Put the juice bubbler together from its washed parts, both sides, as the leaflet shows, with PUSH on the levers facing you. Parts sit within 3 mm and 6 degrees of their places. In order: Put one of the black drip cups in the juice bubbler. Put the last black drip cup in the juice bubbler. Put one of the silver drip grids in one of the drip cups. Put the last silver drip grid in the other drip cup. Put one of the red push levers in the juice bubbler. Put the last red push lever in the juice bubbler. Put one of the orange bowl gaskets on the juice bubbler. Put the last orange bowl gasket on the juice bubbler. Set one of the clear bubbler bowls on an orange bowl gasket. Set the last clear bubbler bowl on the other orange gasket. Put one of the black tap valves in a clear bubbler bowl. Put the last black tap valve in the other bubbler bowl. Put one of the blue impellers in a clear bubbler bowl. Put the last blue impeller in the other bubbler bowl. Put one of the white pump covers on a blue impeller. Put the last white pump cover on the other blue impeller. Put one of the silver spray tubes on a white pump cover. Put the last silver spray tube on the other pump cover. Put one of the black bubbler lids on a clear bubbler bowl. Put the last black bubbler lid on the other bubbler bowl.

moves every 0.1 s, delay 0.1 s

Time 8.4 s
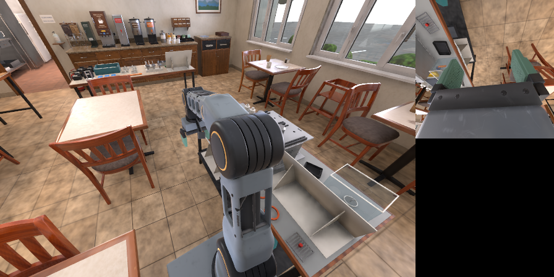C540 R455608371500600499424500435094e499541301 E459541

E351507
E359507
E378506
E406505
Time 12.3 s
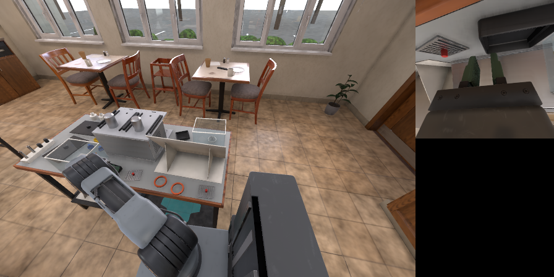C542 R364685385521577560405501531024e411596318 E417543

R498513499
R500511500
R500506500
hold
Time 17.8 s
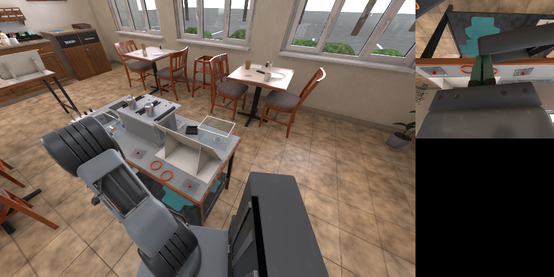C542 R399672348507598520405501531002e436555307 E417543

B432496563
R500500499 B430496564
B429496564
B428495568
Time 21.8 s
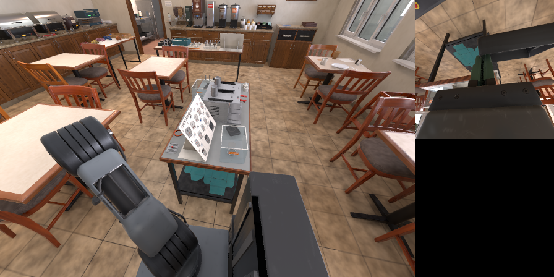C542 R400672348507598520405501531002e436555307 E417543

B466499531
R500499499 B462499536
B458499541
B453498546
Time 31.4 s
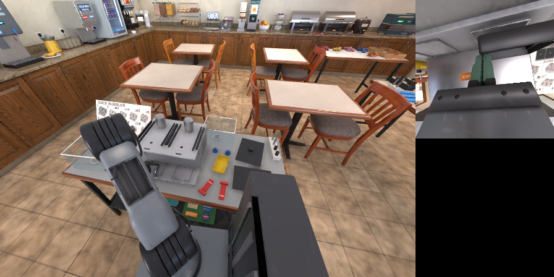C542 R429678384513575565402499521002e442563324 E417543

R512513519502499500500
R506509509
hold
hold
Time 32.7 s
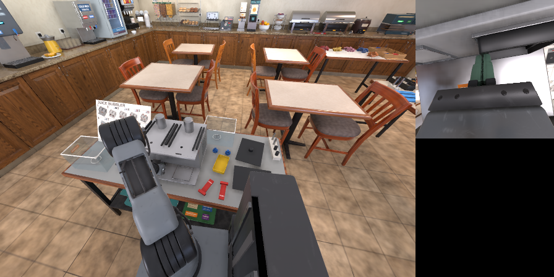C542 R432685389512574566402498520002e442569330 E417543

R500500500500500500513
hold
hold
hold
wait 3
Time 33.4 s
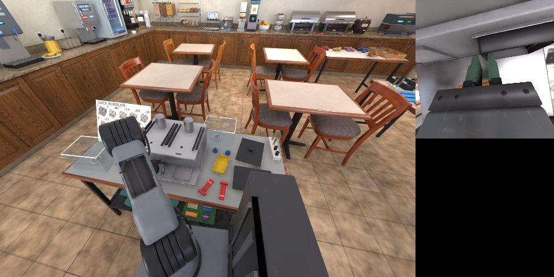C542 R432685389512574566402498520015e442569330 E417543

hold
R500496500
R500487499
R494482495499500500509
R482485488498498500500
R468490484497496500500
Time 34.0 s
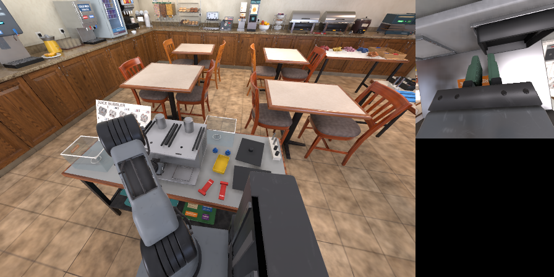C542 R428679387511575565402498519015e442564326 E417543

R459493484496495500500
R454497491495493501500
R451501503494491501500
R450503510494490500500
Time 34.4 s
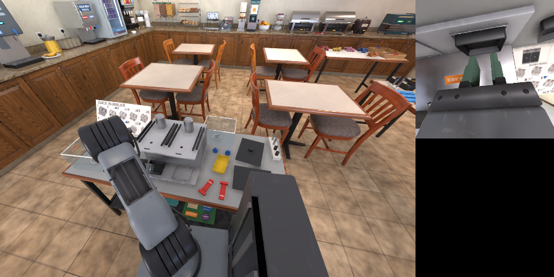C542 R412678383506579562401499511024e435565321 E417543

R450504510495489500500
R451505510496489500500
R452505513497489499500
R453506516498489499500
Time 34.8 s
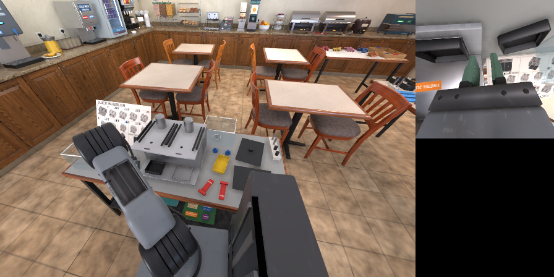C542 R390680388497583556400500495024e428573323 E417543

R454506517499490500500
R455505518500491500500
R456503518500491500500
R464504515499492500500
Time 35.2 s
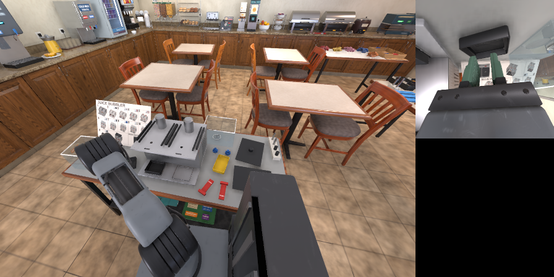C542 R370682395490584553402501481024e422586325 E417543

R476509510499495500500
R489510506500497500500
R496505503
hold
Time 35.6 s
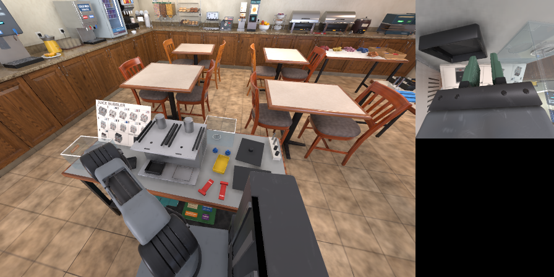C542 R361686398487585552403501474024e419594327 E417543

hold
hold
hold
R500506500
R500511501
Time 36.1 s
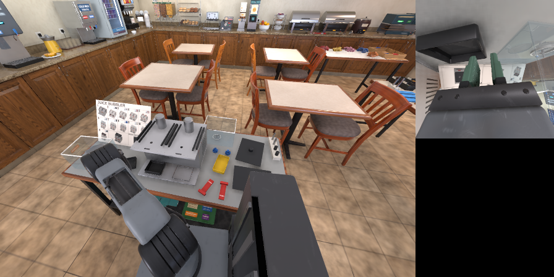C542 R361686399487584552403500474024e419594327 E417543

R500512501
R500509500
hold
hold
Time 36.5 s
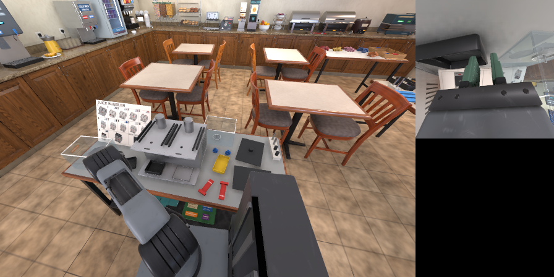C542 R361691399487585552403501474024e419597327 E417543

hold
R500500500500500500476
hold
hold
hold
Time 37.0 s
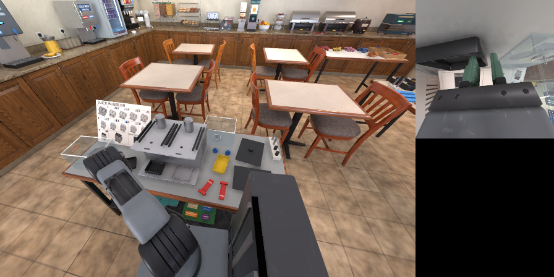C542 R361690399487585552403501474023e419597327 E417543

hold
hold
hold
hold
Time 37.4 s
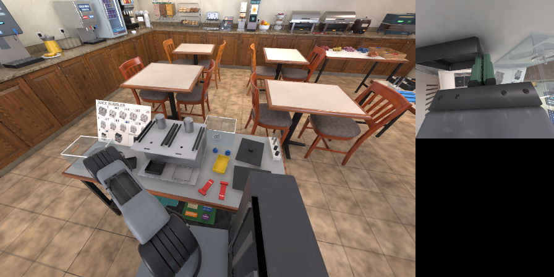C542 R361690399487584552403501474002e419597327 E417543

R500497500
R500491500
R500488500
R500489500
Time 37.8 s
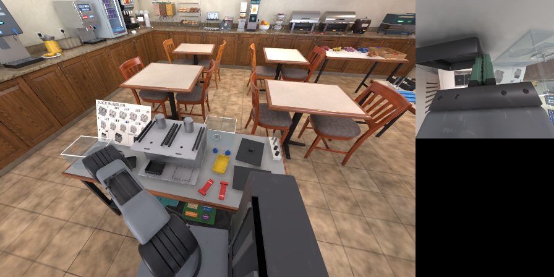C542 R361687399487584552403500474002e419595327 E417543

R500492500
hold
hold
hold
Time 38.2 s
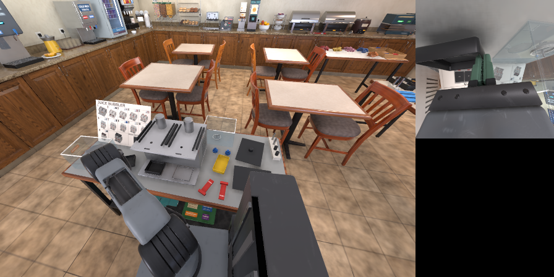C542 R361685399487585552403500474002e419594327 E417543

R508492495500502500500
R517484489500504500500
R528481481500505500500
R538484475500507499500
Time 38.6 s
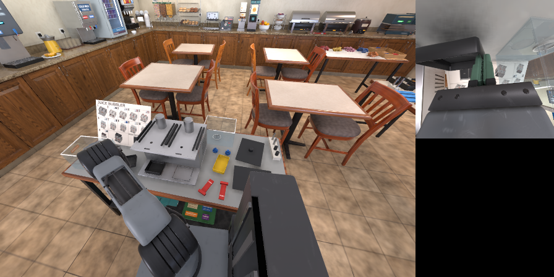C542 R370679393490584553402500480002e422584324 E417543

R543485472500508499500
R544485472500508500500
R544486474500507500500
R544486474500507499500
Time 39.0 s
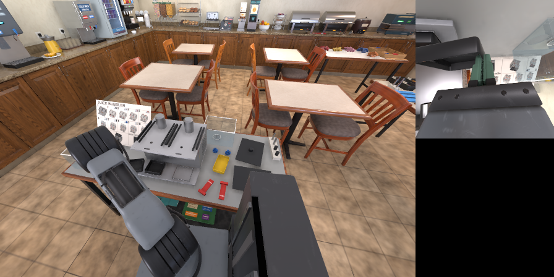C542 R386673382494584554401500489002e430567318 E417543

R545489474500507499500
R546493475501507499500
R548498477501507500500
R549501479501507500500
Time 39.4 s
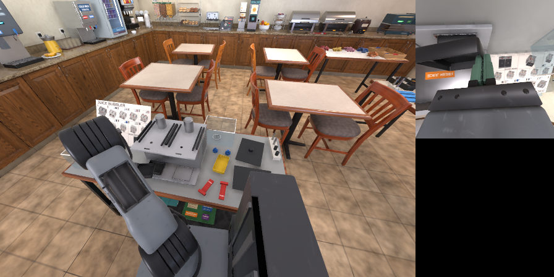C542 R406670372500583555400500499002e438556313 E417543

R551503483501507499500
R550505485501507499500
R544508480502507500500
R538510476502508500500
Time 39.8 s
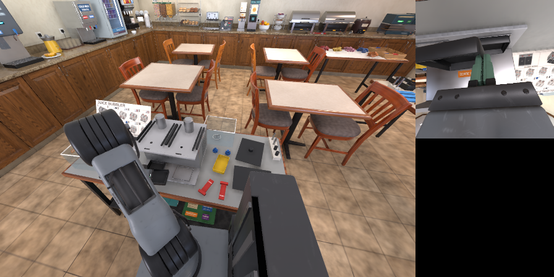C542 R428672362506582557401500511002e445552311 E417543

R533512489501507499500
R531514509500506499500
R529513528499504500500
R527510539498503500500
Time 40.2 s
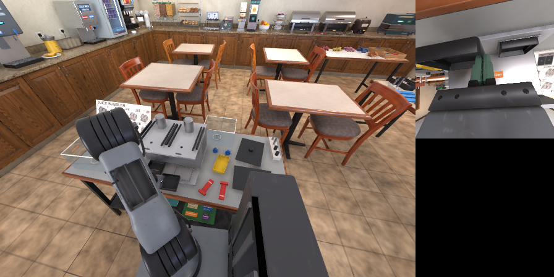C542 R440677366510582556402500518002e448555318 E417543

R525509543498502500500
R523509542498501500500
R518511533
R512511522
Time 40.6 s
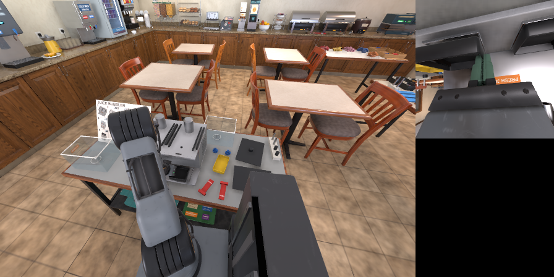C542 R450682383511584554402501520002e455561328 E417543

R505507511500500500500
hold
hold
hold
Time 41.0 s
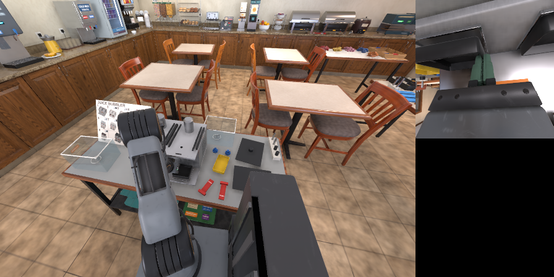C542 R451684386511584554402500520002e456563331 E417543

hold
R499501500
R499504501499500500500
R499507501
R500509500
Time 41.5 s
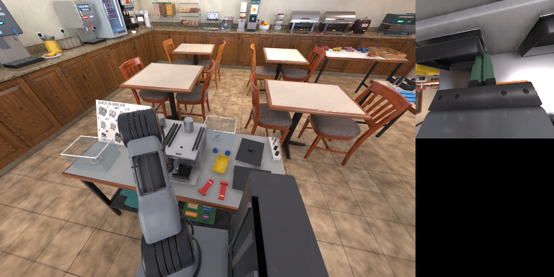C542 R451685386511584553402501520002e456564332 E417543

hold
hold
R500499499
R501494499
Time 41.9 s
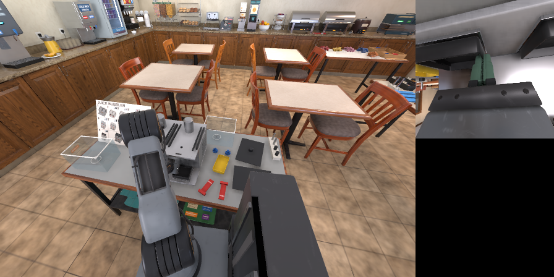C542 R451686386511584553402501520002e455564332 E417543

hold
R500497499
hold
hold
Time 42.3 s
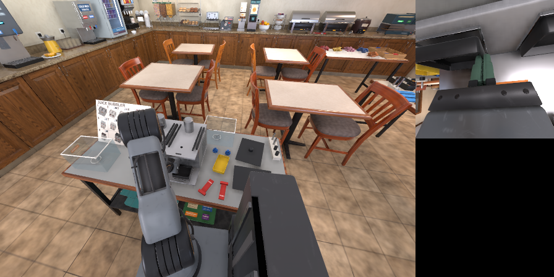C542 R451684386511584553402501520002e456563331 E417543

R500500501
R500502501501501500500
R500506501
R500508500
R500506500
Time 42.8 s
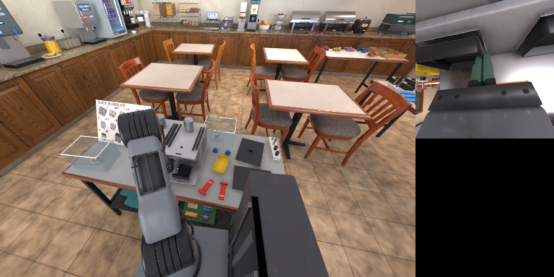C542 R451686387512584554402500521002e455564332 E417543

hold
hold
R500499499
R500494499499499500500
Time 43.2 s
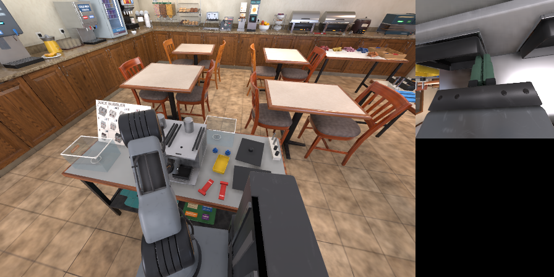C542 R451686386512584553402500521002e455564332 E417543

hold
R500497499500500500500
R500499500
hold
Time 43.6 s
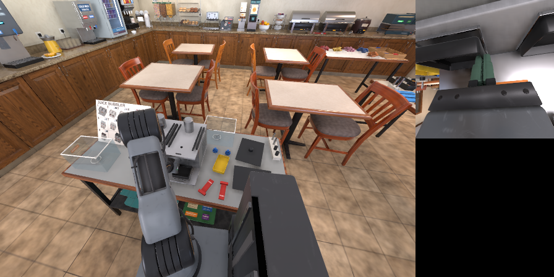C542 R451684386511584553402500520002e456563331 E417543

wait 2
R500501500
R500502501501500500500
R500506501
R500508500
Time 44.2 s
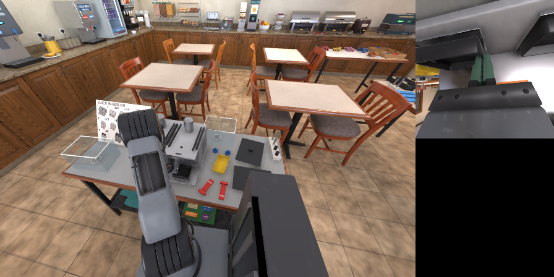C542 R451686386511583554402500520002e455564332 E417543

R500506499
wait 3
R500500500500500500513
hold
hold
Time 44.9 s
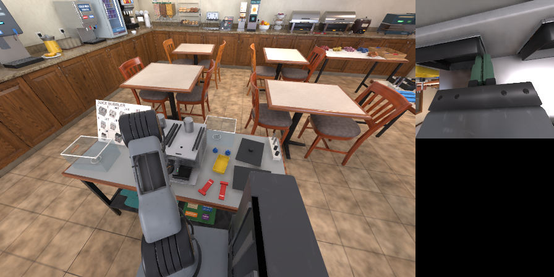C542 R451687386511583554402500520002e455565333 E417543

hold
hold
hold
R500495500
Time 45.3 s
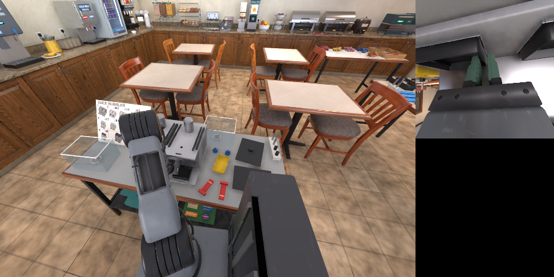C542 R451687386511583554402500520015e455565333 E417543

R500487499
R497484490499502500535
R491488477498504500500
R486492465498505500500
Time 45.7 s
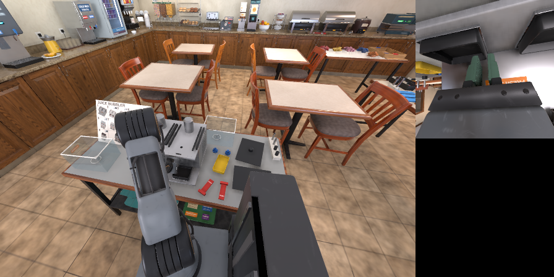C542 R449681382513584553403500523015e454560328 E417543

R484494458498506500500
R485492461498507501500
R489488471498507501500
R495482483497506501500
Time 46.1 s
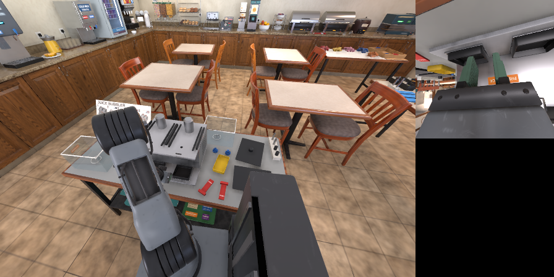C542 R443677366517586549405500532040e450554318 E417543

R500476494495505501500
R502472497494504502500
R502471493493503503500
R502472490491503503500
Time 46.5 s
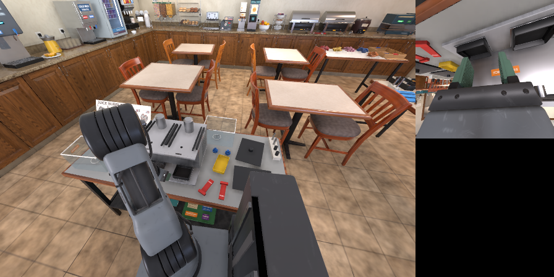C542 R444666362517590540408501538050e456546308 E417543

R503472493491503503500
R504470495491503504500
R504469494489502505500
R503471493488501505500
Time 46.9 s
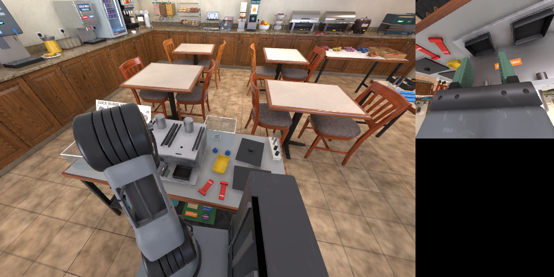C542 R445651359512596524409501542050e464541297 E417543

R503475495489500504500
R502483497492500503500
R501492499496500502500
hold
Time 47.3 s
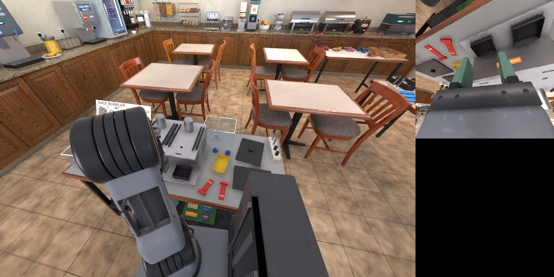C542 R446645358508599515409501542050e468539293 E417543

hold
hold
B501500500
B504500500
B510500500
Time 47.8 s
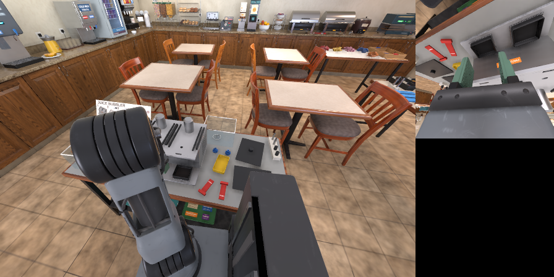C542 R446645358508599515409501542050e467539293 E417543

B516500500
B521500499
B526500499
B531500499
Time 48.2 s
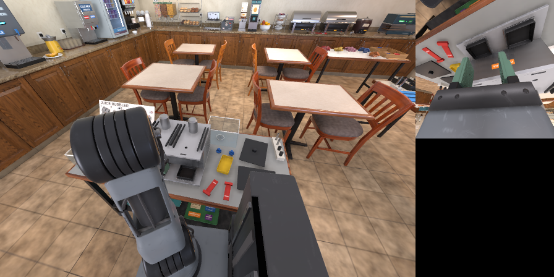C542 R446645358508599515409501542050e467539293 E417543

B536500499
B541500499
B545500499
B549500499
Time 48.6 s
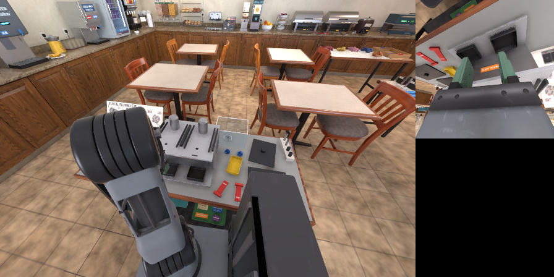C542 R446645358508599515409501542050e467539293 E417543

B553500499
B557500498
B560500498
B564500498
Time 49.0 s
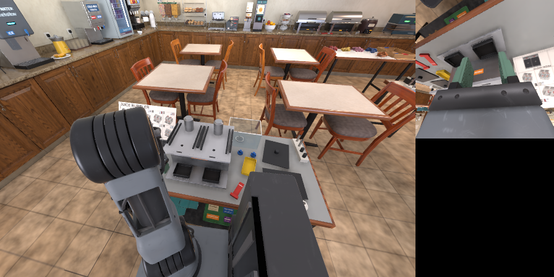C542 R446645358508599515409501542050e467539293 E417543

B567500498
B568500498
B571500498
B573500498
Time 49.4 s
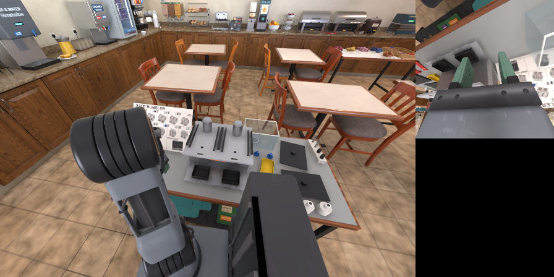C542 R446645358508599515409501542050e472539292 E417543

B573500498
B574500498
B574500498
B575500498
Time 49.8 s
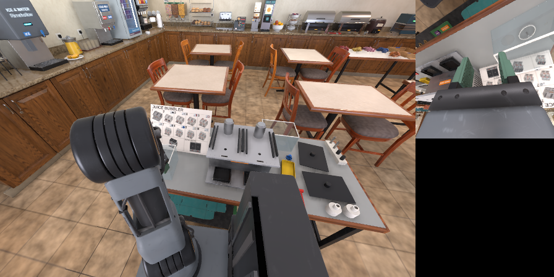C542 R446645358508599515409501542050e472539292 E417543

B574500499
B574500499
B572500498
B572500498
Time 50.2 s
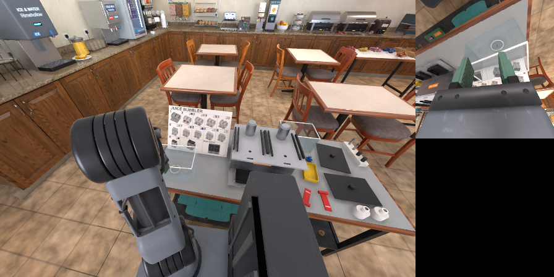C542 R446645358508599515409501542050e471539292 E417543

B569500498
B568500498
B564500498
B561500498
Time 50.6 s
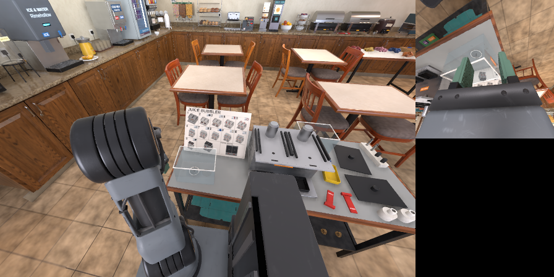C542 R446645358508599515409501542050e471539292 E417543

B559500499
B556500499
B551500499
B546500499
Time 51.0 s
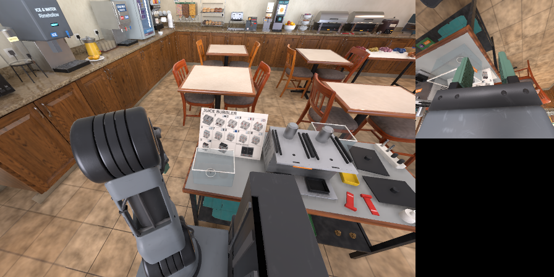C542 R446645358508599515409501542050e470539293 E417543

B542500499
B538500499
B533500499
B528500499
